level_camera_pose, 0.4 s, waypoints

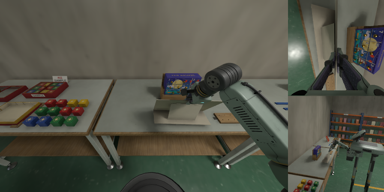R 244 353 389, 2 87 50, 3 -50 87, 3. Base. Head 11 39. Camera 559, 0 63 78, 100 0 0
R561588347502587550503450587003 B500500500 E500500

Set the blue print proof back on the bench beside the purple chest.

R561593347502586550503450586000
